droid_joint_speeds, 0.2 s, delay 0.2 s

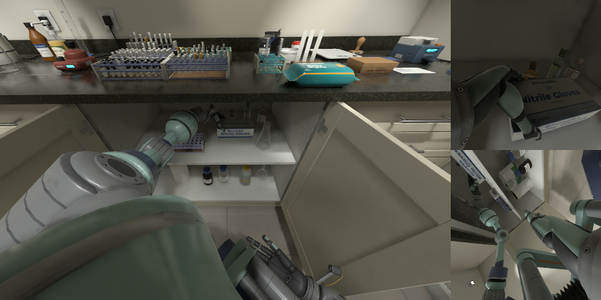R joints 33 34 -91 95 -8 46 -154, 261 68 60, -31 62 72, 0 76 -65, 29, tips 55 104 74, 27 143 97, 4 154 102, -18 145 97. L joints 30 47 -1 53 64 -43 25, 643 618 59, 48 -45 -75, -69 -73 0, 96, tips 14 21 118, 22 -112 121, 4 -111 122, -12 -118 115. Torso joints 126. Head 45 42. Camera 103 59 558, 52 53 -68, 71 -71 -1

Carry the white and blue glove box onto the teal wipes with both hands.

[0.00, 0.00, 0.00, 0.00, 0.00, 0.00, 0.00, 0.69, 0.000, 0.000, 0.000, 0.000, 0.000, 0.000, 0.000, 0.000, 0.000, 0.000, 0.000, 0.000, -0.36, -0.16, 0.17, 0.70, -1.23, -0.19, 1.46, 0.00, 0.006, 0.006, -0.002, -0.008, 0.005, -0.003, 0.000, 0.000, 0.000, 0.000, 0.005, 0.005, 0.000, 0.00, 0.00]
